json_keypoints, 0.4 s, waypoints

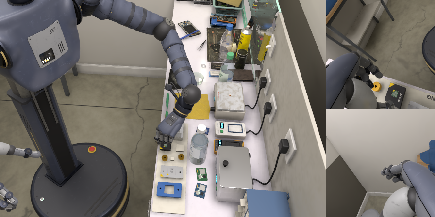R 460 -372 499, 76 36 -54, 45 -89 3, 96, tips 15 -12 123, 21 106 124, 4 106 125, -13 107 122, -28 104 102. L 471 152 72, -3 1 -100, 24 97 0, 30, tips 15 -16 125, 15 -78 125, 6 -43 74, -10 -40 66, -22 -39 59. Base. Camera 896 -499 1097, -38 56 -74, 83 56 1
{"right": {"points": [368.4, -415.3, 564.1, 433.6, -320.0, 497.6, 485.7, -423.5, 501.4], "thumb": [14.9, -12.0, 123.1], "index": [21.1, 105.6, 124.2], "middle": [3.9, 106.3, 125.3], "ring": [-12.5, 106.7, 121.6], "little": [-28.1, 104.4, 102.2]}, "left": {"points": [475.3, 150.7, 191.8, 477.1, 175.8, 71.9, 465.2, 127.6, 71.9], "thumb": [15.1, -15.9, 124.6], "index": [15.1, -78.1, 125.4], "middle": [5.9, -43.1, 74.3], "ring": [-9.9, -40.1, 65.6], "little": [-21.8, -39.3, 59.2]}, "base": [0.0, 0.0, 0.000]}

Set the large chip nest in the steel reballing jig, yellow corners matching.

{"right": {"points": [368.5, -415.4, 564.2, 433.7, -320.1, 497.7, 485.8, -423.7, 501.5]}, "left": {"points": [485.8, 158.5, 194.9, 464.2, 171.7, 76.0, 476.6, 134.3, 76.1], "thumb": [15.1, -22.4, 124.5], "index": [15.3, -69.7, 125.1], "middle": [5.9, -43.1, 74.5], "ring": [-9.9, -40.2, 65.2], "little": [-21.6, -39.3, 59.3]}}
